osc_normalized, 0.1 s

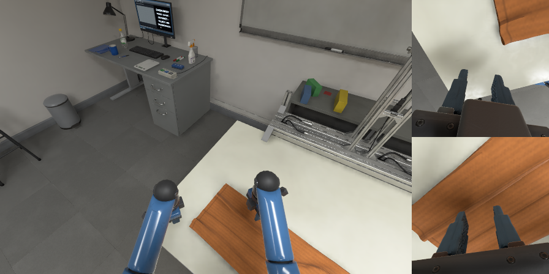R 446 -199 108, 0 -1 -100, -92 -39 1, 41. L 438 128 97, 8 1 -100, -92 -39 -8, 40. Base. Head 0 45. Camera 112 0 875, 71 0 -71, 0 -100 0

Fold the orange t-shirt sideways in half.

[0.108, 0.050, -0.024, 0.006, 0.005, 0.080, 0.10, -0.007, -0.062, -0.022, -0.003, 0.010, 0.081, 0.15, 0.000, 0.000, 0.000, 0.000, 0.000]
